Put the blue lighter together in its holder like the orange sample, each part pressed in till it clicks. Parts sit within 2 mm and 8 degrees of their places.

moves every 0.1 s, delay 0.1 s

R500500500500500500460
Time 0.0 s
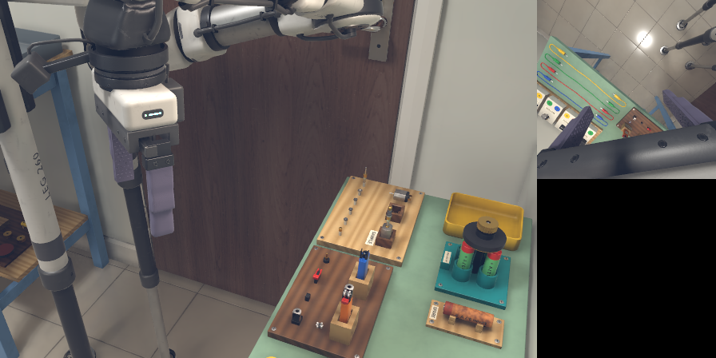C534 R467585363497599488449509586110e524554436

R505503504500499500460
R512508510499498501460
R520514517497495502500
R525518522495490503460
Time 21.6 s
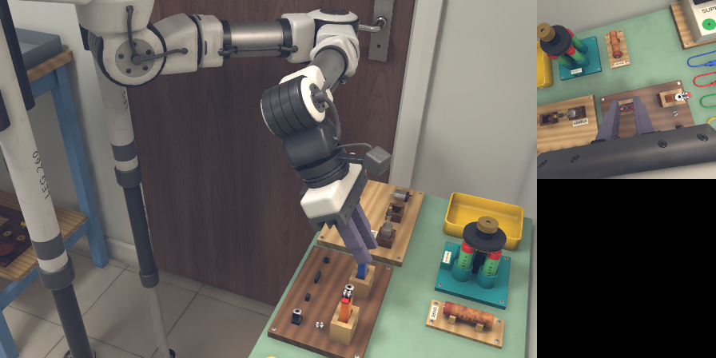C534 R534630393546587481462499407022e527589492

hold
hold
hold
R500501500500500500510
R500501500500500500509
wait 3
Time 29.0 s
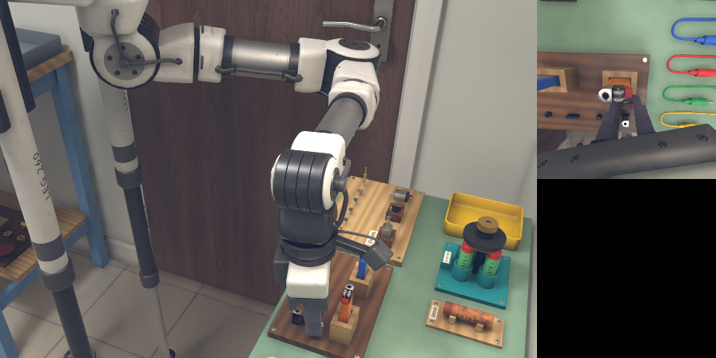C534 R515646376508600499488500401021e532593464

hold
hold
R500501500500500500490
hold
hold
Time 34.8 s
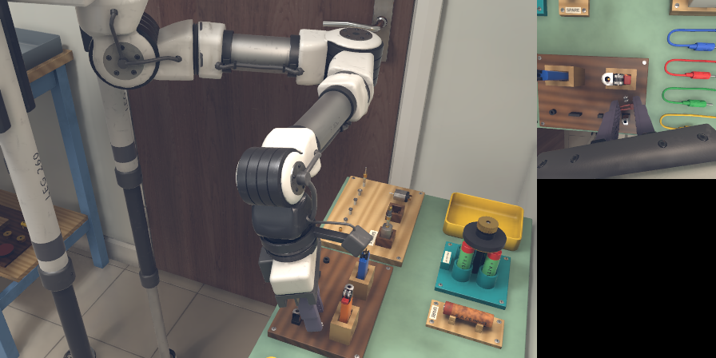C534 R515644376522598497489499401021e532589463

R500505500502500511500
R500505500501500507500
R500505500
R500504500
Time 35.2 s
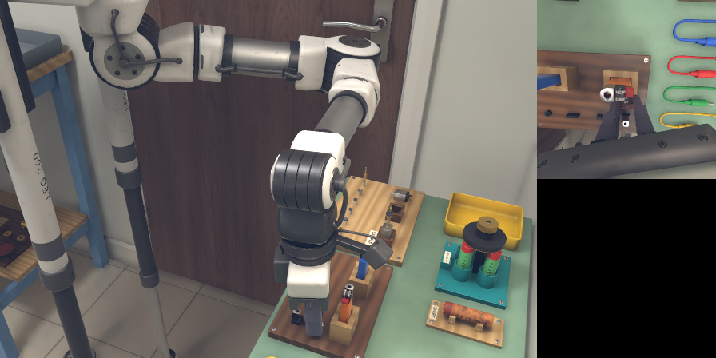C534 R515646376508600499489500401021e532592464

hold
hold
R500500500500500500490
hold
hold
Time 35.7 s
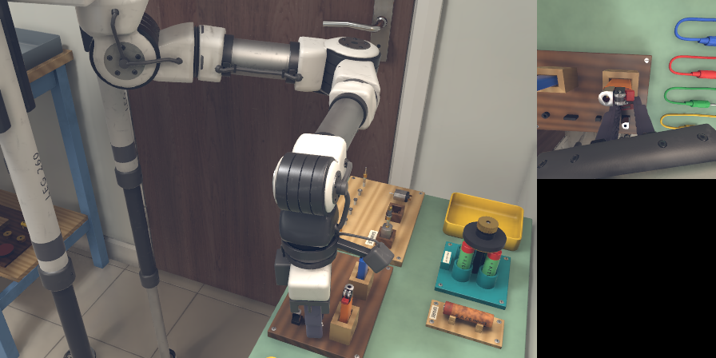C534 R515647376508600499489500401021e532592464

hold
hold
hold
R500489500e500499499
R500478500499501498500
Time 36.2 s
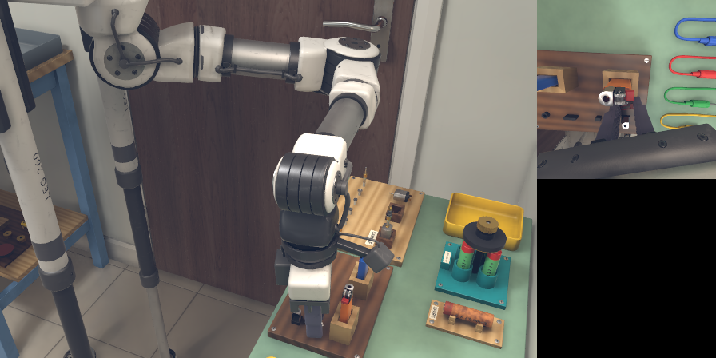C534 R516646376509600499489500401021e532592464

R501465501498504494500
R503459503497507489500
R508457508497509486500
R515462515496510484500
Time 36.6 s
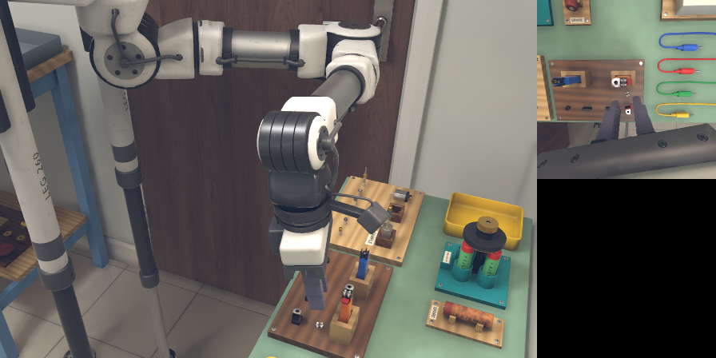C534 R517630377522597494480498402021e532582466

R523474523496510484500
R529486528496510484500
R531495529496509486500
R529501527497508488500
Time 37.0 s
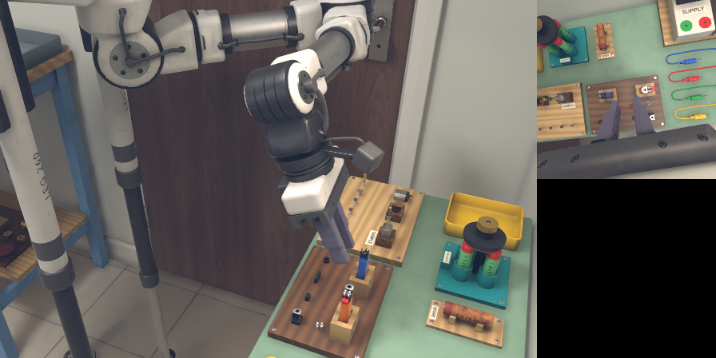C534 R528622388541590484466499406021e529577484

R519508518498504493500
R509512509
R503510502
R501504500500500500500
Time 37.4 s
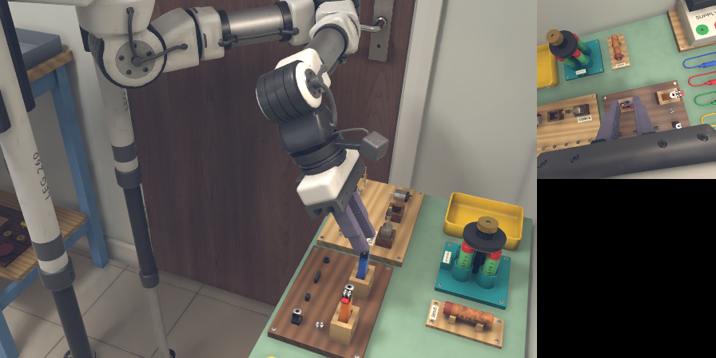C534 R533626393546586481463499407021e527579492

hold
R499500500
hold
R502501500
R504502499
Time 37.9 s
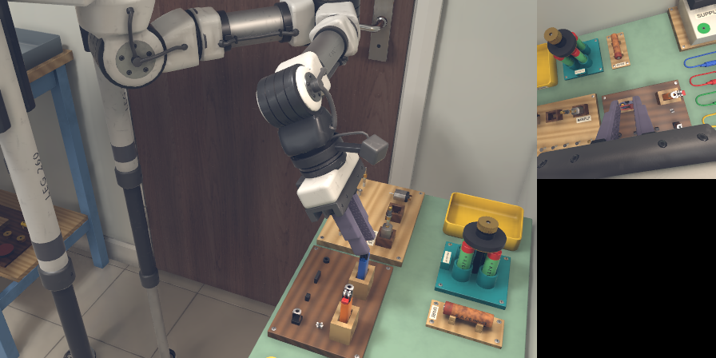C534 R533626393546586481463499407021e527579492

R503503499
R501503499
R500503499
R500504500
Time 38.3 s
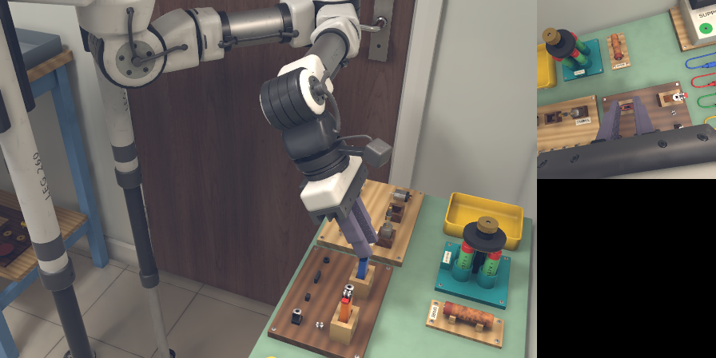C534 R534627393546586481463499407021e527580492

hold
hold
hold
R500502500
R500505500
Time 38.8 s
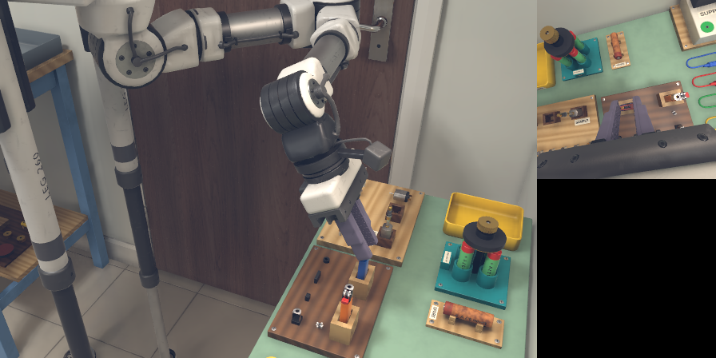C534 R534628393546586481463499407021e527580492

R500506500
R500505500
hold
hold
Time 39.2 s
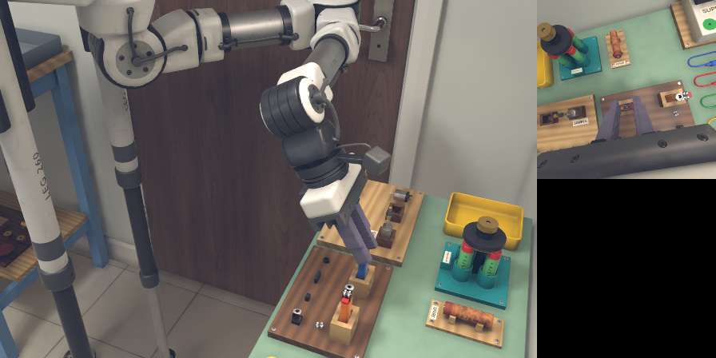C534 R534630393547586481463499407021e527581492

hold
R500501500500500500509
R500500500
hold
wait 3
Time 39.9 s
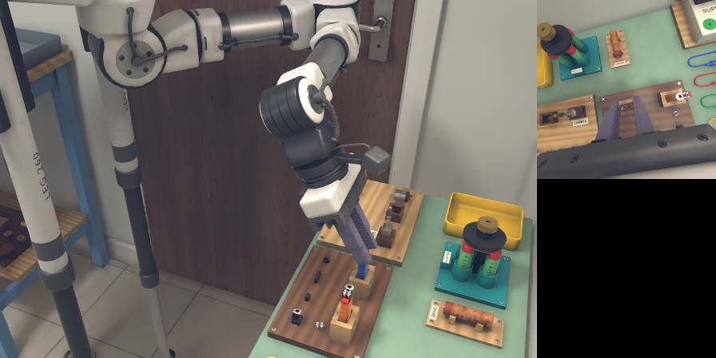C534 R534630393547586481463499407022e527581492

hold
R500500500500500500510
R500500500500500500509
hold
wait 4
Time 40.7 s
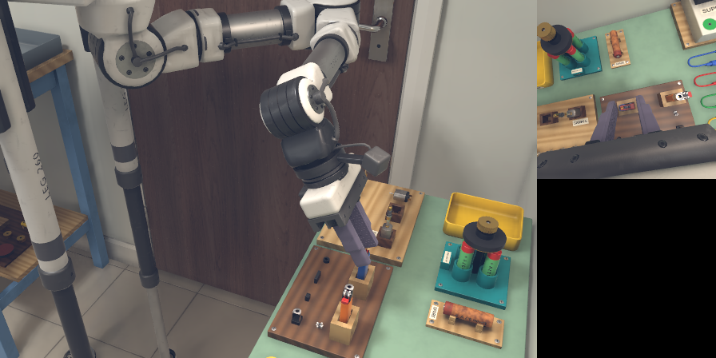C534 R534630393547586481463499407031e527581492

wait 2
R500495499500499505500
R499490500500497510500
R498491501501495515500
R496495501501493517500
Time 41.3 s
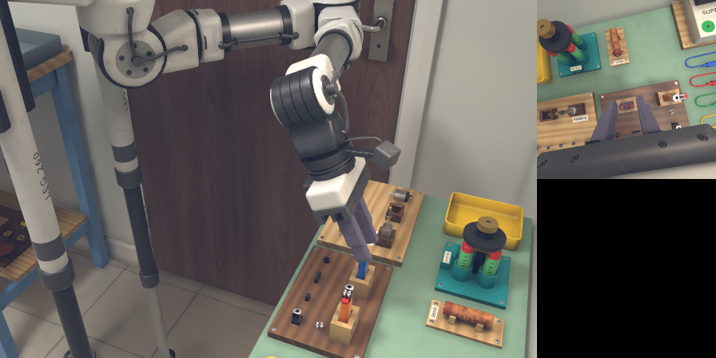C534 R534627393536592483467495406031e527581492

R496498501501493519500
R495499502500493519481
R496499502500493519500e500513499
R496499502501493519500e501514496
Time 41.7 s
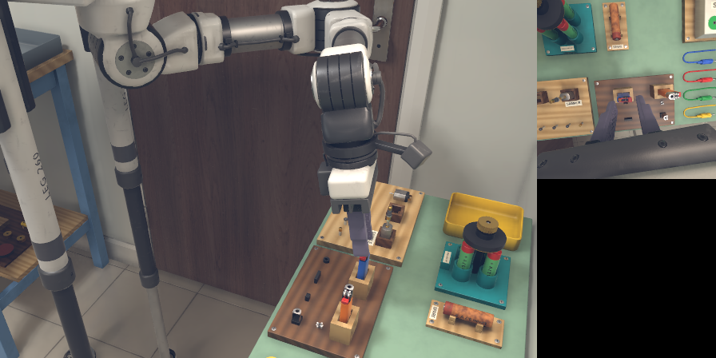C534 R532626394512598485479488403031e527585491

R497502501501494516500
R498505501501495512500
R499503500500497507500
hold
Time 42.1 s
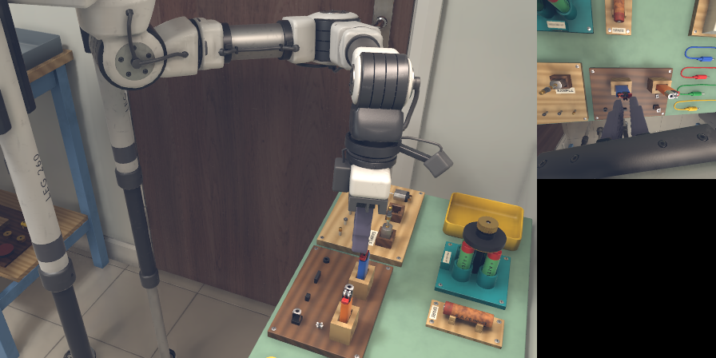C534 R531627394495599486488485402012e527589490

R500501500
hold
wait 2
R500501500
R500502500
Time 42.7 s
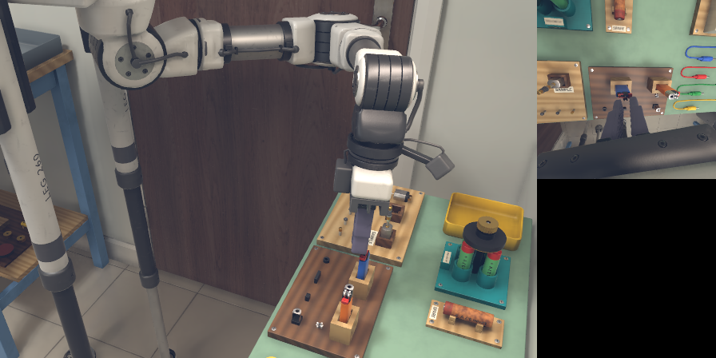C534 R531628394494599486488485402012e527589490

R500504500
R500505500
R500505500
R500505500
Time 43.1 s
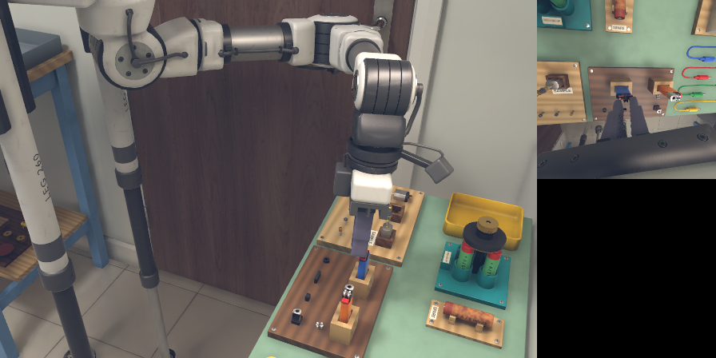C534 R531630394494599486488485402012e527590490

hold
hold
R500505500
R499508501
R499511501
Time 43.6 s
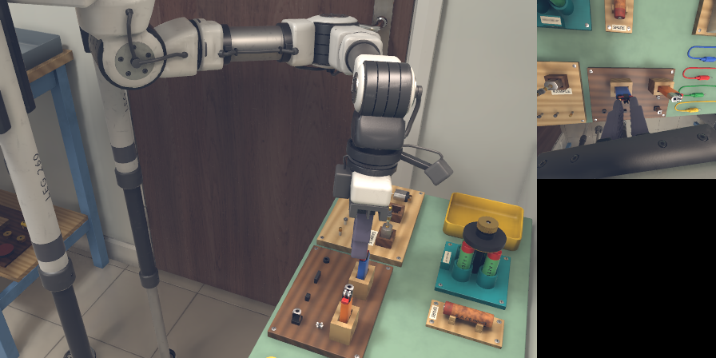C534 R531630394495599485488485402012e527591491

R500513500
R500516500
R500518501
R499519501
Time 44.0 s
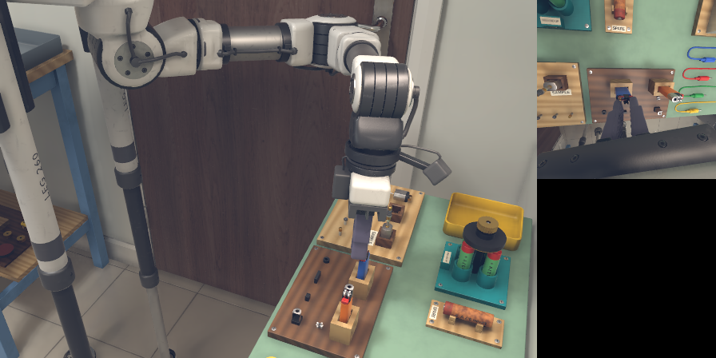C534 R531630394496599484488484402012e527591491

hold
hold
R499514501
R499510501
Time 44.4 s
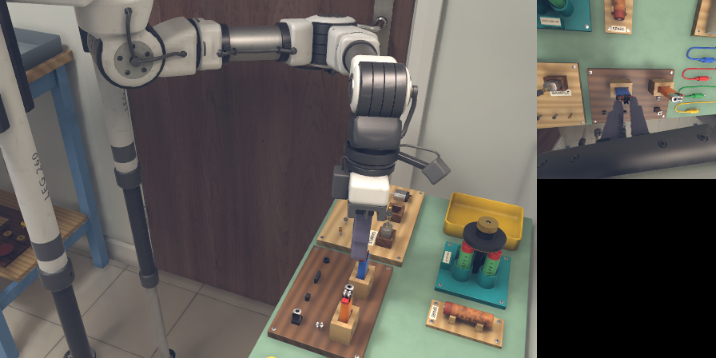C534 R531630394496599484488484402012e527591491

R500505500
R500502500
R500501500
hold
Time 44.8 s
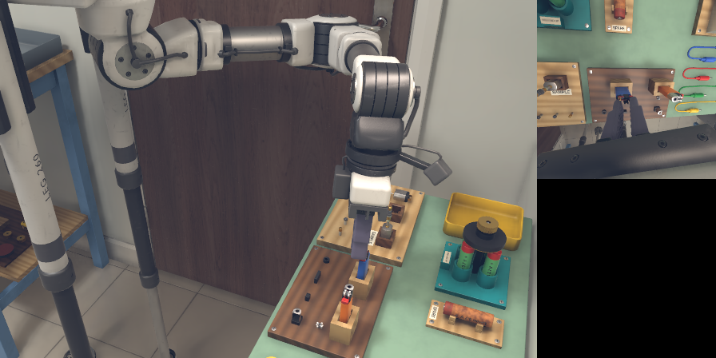C534 R531630394495599485488485402012e527590491

hold
R499492501500500500506
R497484499501500499500
R485483494502500496500
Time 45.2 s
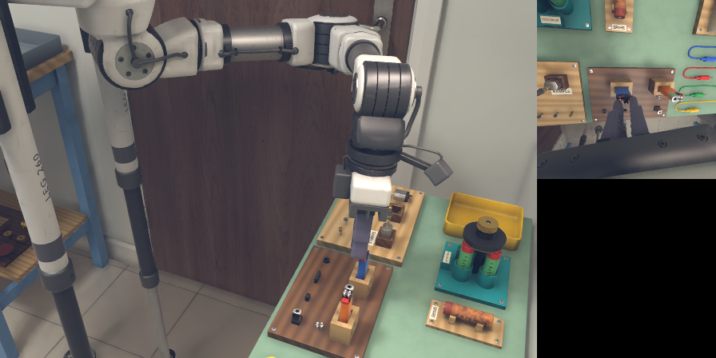C534 R531628394495599485488485402012e527588490

R473490486503500492500
R469501477503499488500
R472511470504499487500e510488457
R480522468504499486500
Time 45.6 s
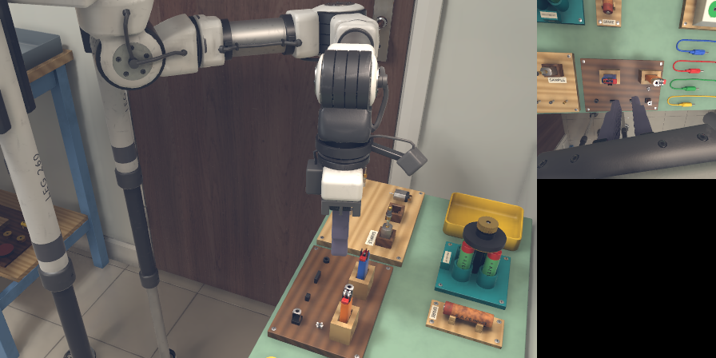C534 R520626387508599490488491401018e531582478

R487529470504499487500
R494533480503499490500
R497532490502499493500
R499525497
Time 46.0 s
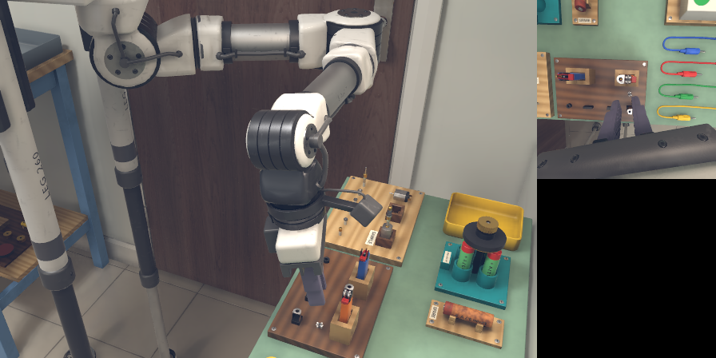C534 R516638376524597496488499401018e532582463

R499516499
R500508500500500500500
hold
hold
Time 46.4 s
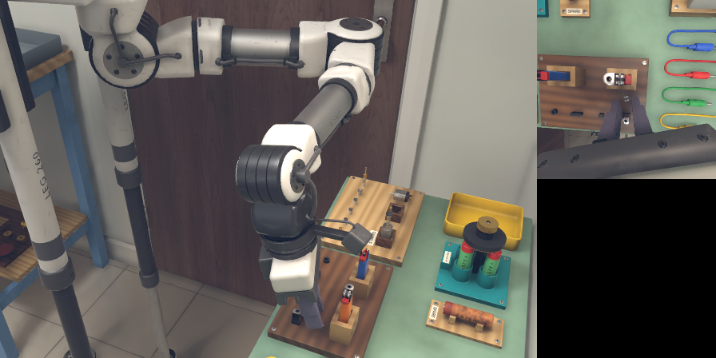C534 R515644376526597497488500401018e532584462

hold
R500502500501499505500
R500504499501498510500
R500506499501498512500
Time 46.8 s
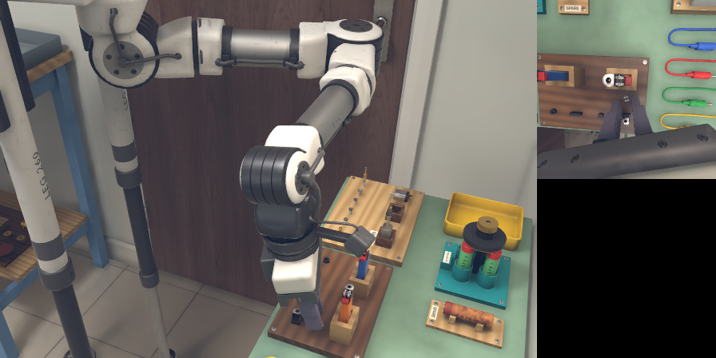C534 R515644376519598498490500401018e532586463

R500506499501498511500
R500506500501499507500
R500506500
hold
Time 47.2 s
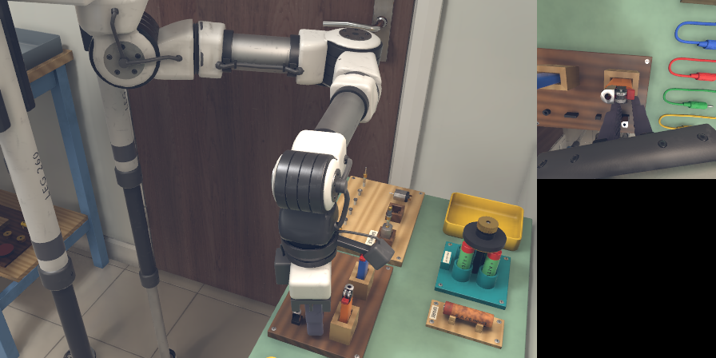C534 R515647376509600499492500400018e532589464

hold
hold
R500500500500500500482
hold
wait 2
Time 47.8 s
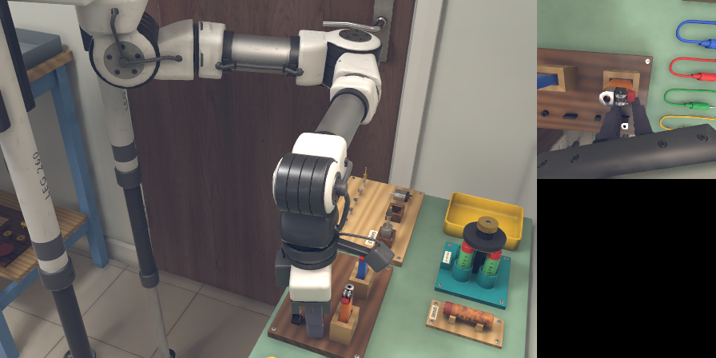C534 R516647376509600499491500400017e532589464

hold
hold
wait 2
R500491500
R500481500
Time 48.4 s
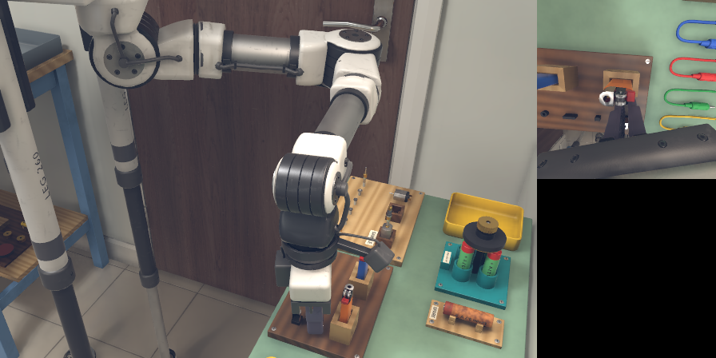C534 R516647376509600499492500400007e532588464

R500468501502504499500
R502461503504508499500
R507457508505510499500
R514459516505512499500e497462509
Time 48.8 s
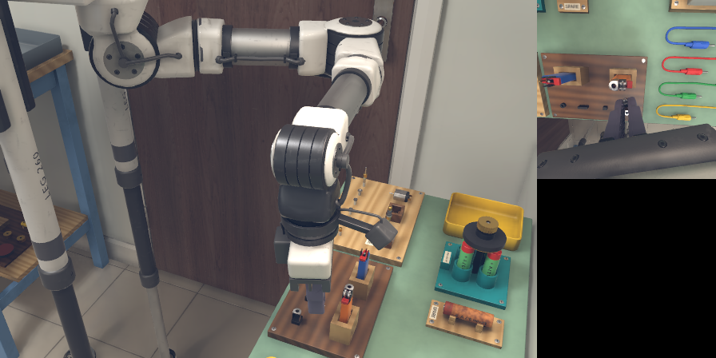C534 R516633377510599502484503401007e532579463

R523470525506513499500e496465521
R529483532506512499500e496481530
R529496533505510499500
R525504528503508499500
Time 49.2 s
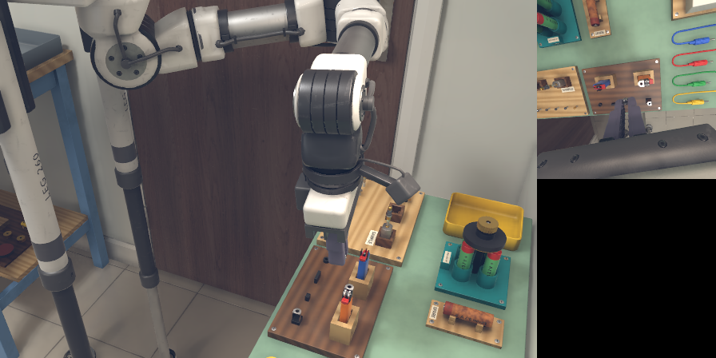C534 R526622388512599507468511406007e531570474

R516509518502504499500
R507511508
R501508501
R500504500
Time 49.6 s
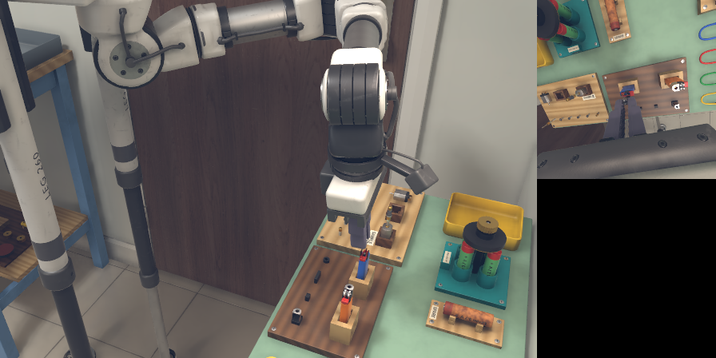C534 R531626394513599509463514408007e530571479

hold
R500500500
hold
R501501499
R502502500
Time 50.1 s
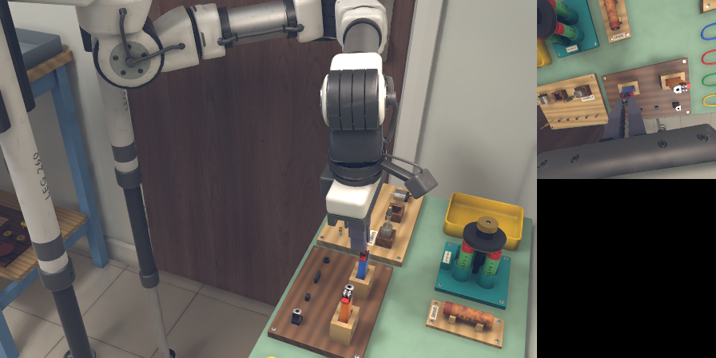C534 R531626394513599509463513408007e530572479

R501503500
R501503500
R500504500
R500504500
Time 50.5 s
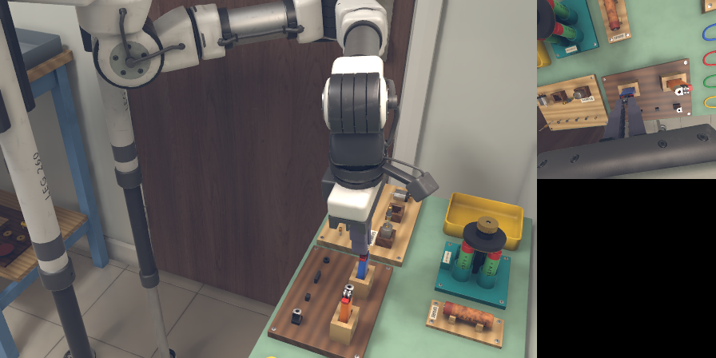C534 R532628394513599509463513408007e530572479

R500503500
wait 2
R500500500
R500498500
R500497500
R500498499
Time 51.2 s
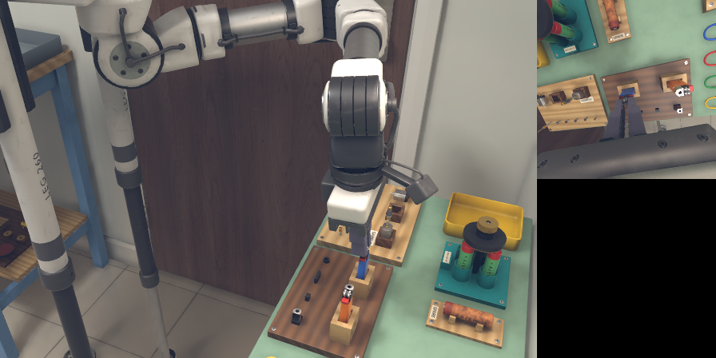C534 R532628394513599509463513408007e530572479

hold
R500501500
R500502500
R500503500
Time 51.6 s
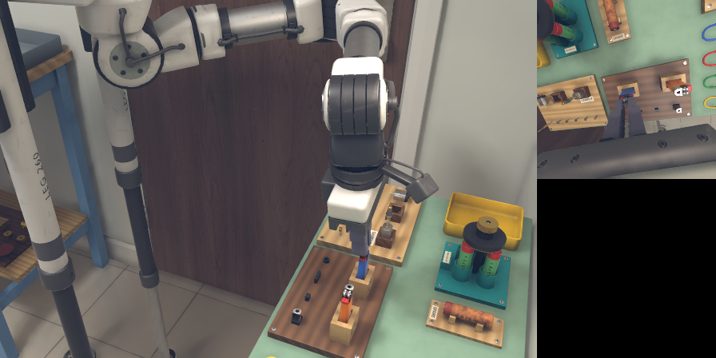C534 R532628394513599509463513408007e530572478

hold
hold
hold
R500502500500500500508
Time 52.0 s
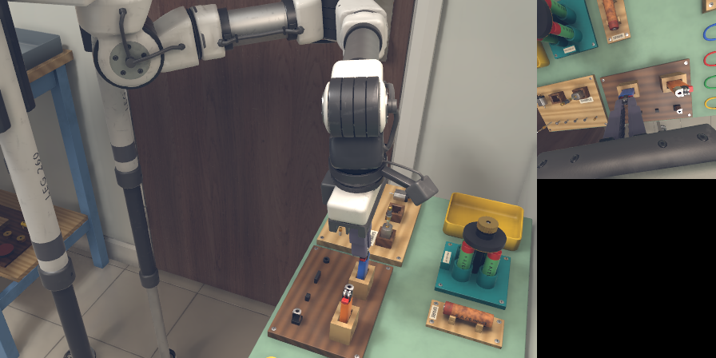C534 R532628394513599509463513408007e530572478

R500504500
hold
hold
hold
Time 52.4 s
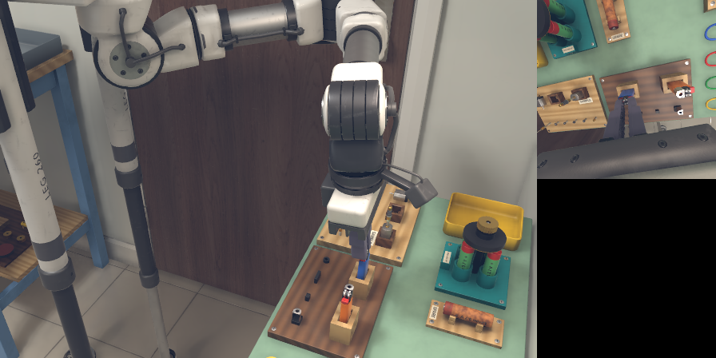C534 R532629394513599509463513408008e530573478

hold
hold
R500500500500500500510
R500500500500500500507
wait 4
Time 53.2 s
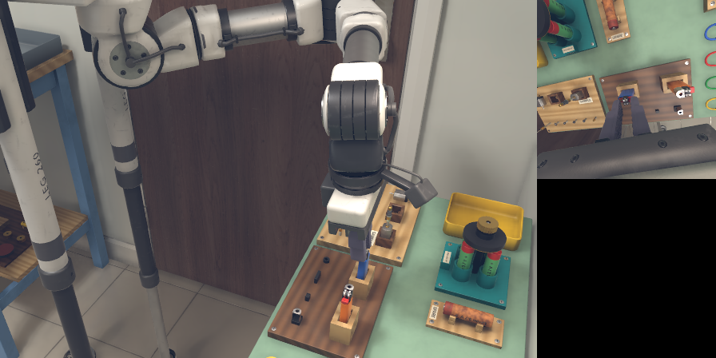C534 R532629394513599509463513408015e530573478

R500498500499500501500
R500494500497500502500
R500493501493500503500
R501495503490501504500
R501498503491501504500
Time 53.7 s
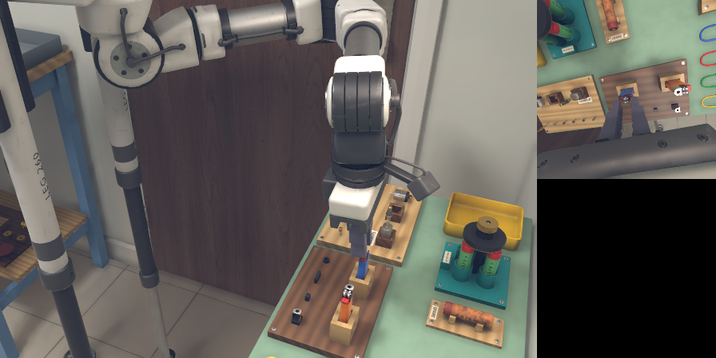C534 R532627394511599502462506408015e529575484

R501499501495500502500
R500500500
hold
R500500500500500500485
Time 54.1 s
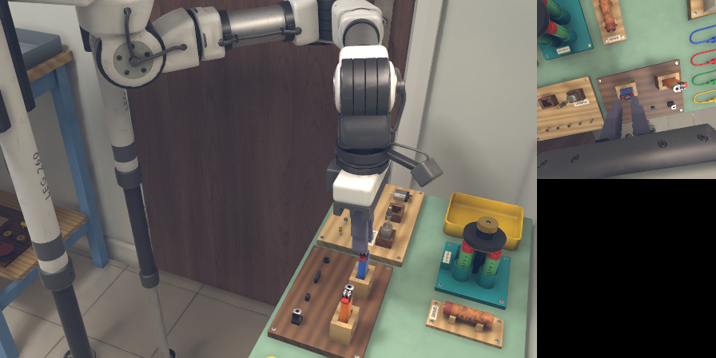C534 R532627395508600496462499407015e528577487

hold
R500500500
hold
hold
hold
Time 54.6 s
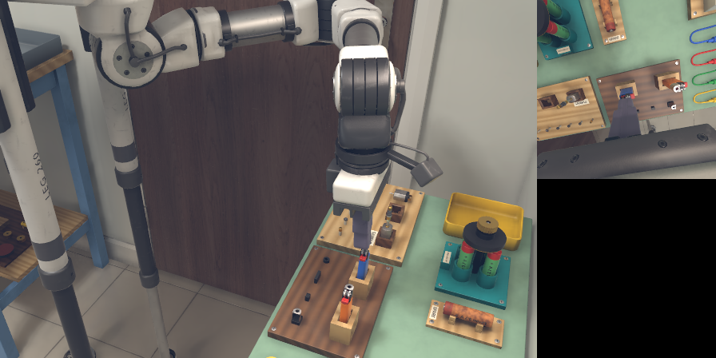C534 R532627395508600496462499408000e528577487

R500501500
R500502500
R500503500
R500503500
R500502500
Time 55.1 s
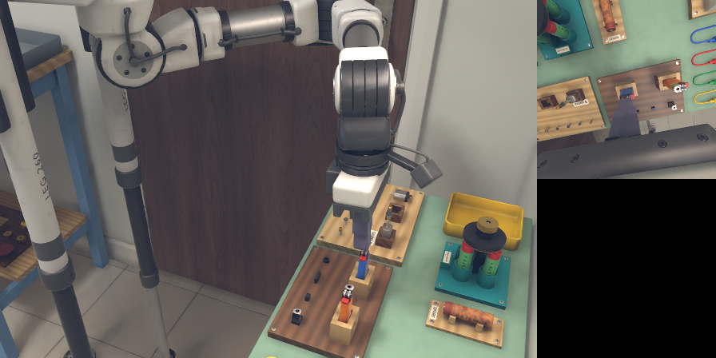C534 R532628395508600496462499407000e528577487

hold
hold
R500504500
R500507500
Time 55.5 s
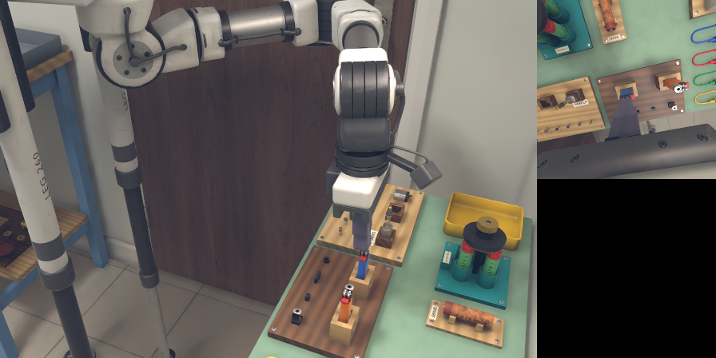C534 R532628395508600496462499407000e528577487

R500511500
R500514500
R500517500
R500519500
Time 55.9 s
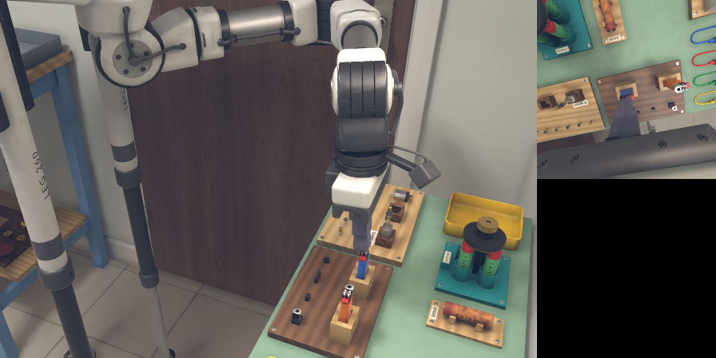C534 R532628395509599495462499407000e528577487

R500520500
hold
hold
R500510500
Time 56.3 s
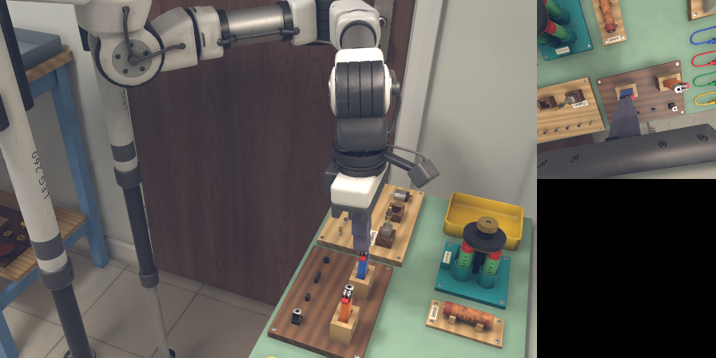C534 R532628395510599494462499407000e528578487

R500500500502500502532
R499490500501501501500
R497482499499503500500
R492482498497508499500
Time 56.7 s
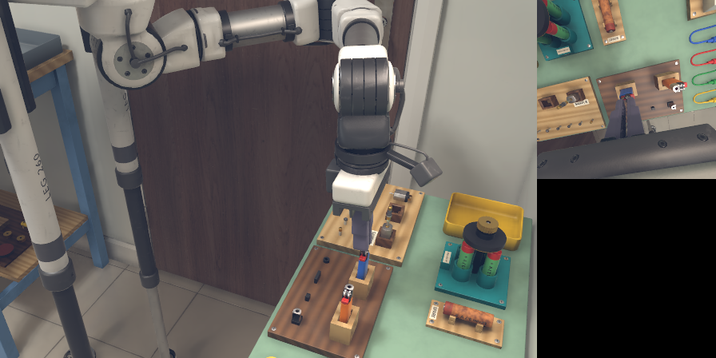C534 R531625394509599495460499408019e528575487

R488489496495513498500
R486496496493516497500e497509512
R486499496492517497500e497515512
R487500496492517497500
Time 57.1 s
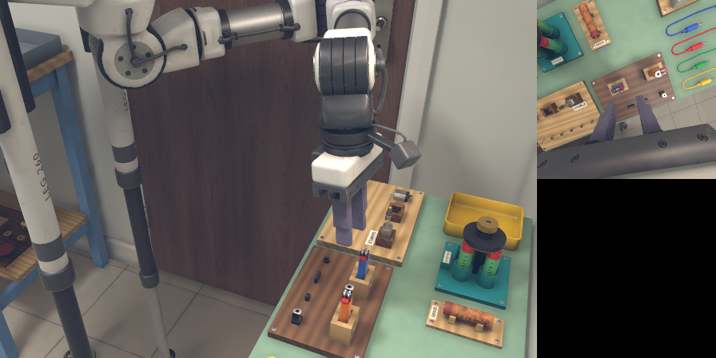C534 R526622393510598484442493419032e527578491

R488500495492517497500
R487503495492518497500
R488502495492517496500
R488503494492517497500
